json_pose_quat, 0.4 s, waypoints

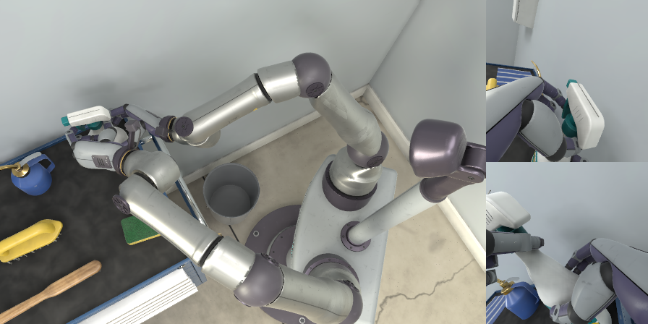R 679 -26 104, 69 61 -40, 66 -75 0, 50, tips 16 13 137, 25 79 138, 5 79 138, -14 78 134. L 693 -10 201, 46 -70 -55, -84 -54 -2, 17, tips 18 -20 137, 25 -76 137, 6 -32 86, -11 -28 76. Camera 292 318 1200, 4 -32 -95, -97 -25 5
{"right": {"position": [0.679, -0.026, 0.104], "rotation": [0.193, -0.782, -0.297, -0.514], "gripper": 0.050, "thumb": [0.016, 0.013, 0.137], "index": [0.025, 0.079, 0.138], "middle": [0.005, 0.079, 0.138], "ring": [-0.014, 0.078, 0.134]}, "left": {"position": [0.693, -0.010, 0.201], "rotation": [0.221, 0.770, -0.423, 0.423], "gripper": 0.017, "thumb": [0.018, -0.020, 0.137], "index": [0.025, -0.076, 0.137], "middle": [0.006, -0.032, 0.086], "ring": [-0.011, -0.028, 0.076]}}

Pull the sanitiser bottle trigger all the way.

{"right": {"position": [0.678, -0.026, 0.104], "rotation": [0.194, -0.782, -0.296, -0.513], "gripper": 0.035, "thumb": [0.017, 0.042, 0.132], "index": [0.024, 0.064, 0.135], "middle": [0.005, 0.070, 0.136], "ring": [-0.014, 0.073, 0.133]}, "left": {"position": [0.693, -0.008, 0.203], "rotation": [0.216, 0.769, -0.426, 0.425], "gripper": 0.013, "thumb": [0.018, -0.017, 0.137], "index": [0.024, -0.078, 0.137], "middle": [0.005, -0.033, 0.089], "ring": [-0.011, -0.028, 0.079]}}
